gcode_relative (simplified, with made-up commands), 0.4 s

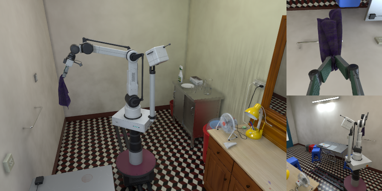R 473 -413 1399, 35 -33 -88, 68 73 0, 5. Base. Camera 1682 917 1923, -83 -40 -40, -43 90 -1

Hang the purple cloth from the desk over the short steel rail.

G91 G1 X0.0 Y0.0 Z0.0 A0.0 B0.0 C0.0 S4.3
M100 (base) -9.7 -8.4 -5.2
